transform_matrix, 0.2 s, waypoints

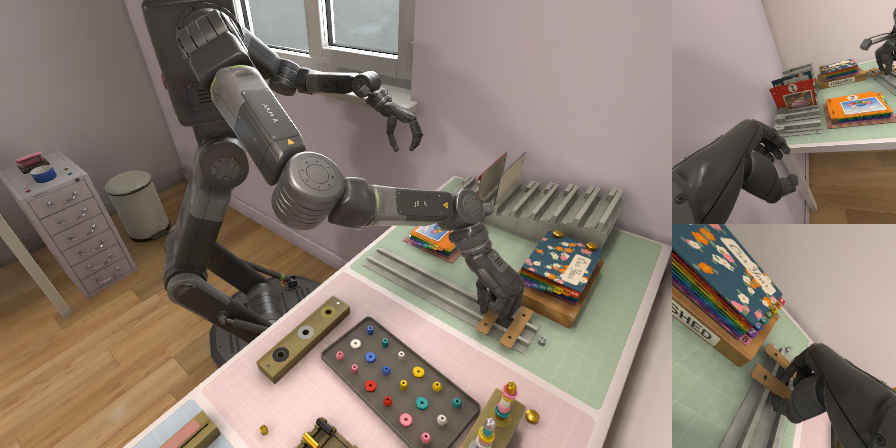R 417 -606 23, -12 -13 -98, 50 -86 5, 10, tips 15 28 125, 15 63 125, 6 43 72, -10 40 64, -21 39 57. L 491 -41 116, -6 -37 -93, -80 58 -18, 31, tips 15 -24 124, 21 -70 125, 4 -69 125, -12 -70 122, -28 -72 109. Base. Camera 1 -998 644, 21 77 -60, 95 -31 -7
right matrix: 0.855 0.503 -0.125 0.417 0.487 -0.863 -0.135 -0.606 -0.176 0.054 -0.983 0.023; gripper: 0.010; thumb: 0.015 0.028 0.125; index: 0.015 0.063 0.125; middle: 0.006 0.043 0.072; ring: -0.010 0.040 0.064; little: -0.021 0.039 0.057
left matrix: -0.600 -0.797 -0.065 0.491 -0.727 0.578 -0.371 -0.041 0.333 -0.176 -0.926 0.116; gripper: 0.031; thumb: 0.015 -0.024 0.124; index: 0.021 -0.070 0.125; middle: 0.004 -0.069 0.125; ring: -0.012 -0.070 0.122; little: -0.028 -0.072 0.109
base: 0.000 0.000 0.000

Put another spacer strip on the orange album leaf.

right matrix: 0.855 0.503 -0.125 0.416 0.487 -0.863 -0.135 -0.606 -0.176 0.054 -0.983 0.033; gripper: 0.006; thumb: 0.015 0.031 0.124; index: 0.015 0.061 0.125
left middle: 0.004 -0.070 0.125
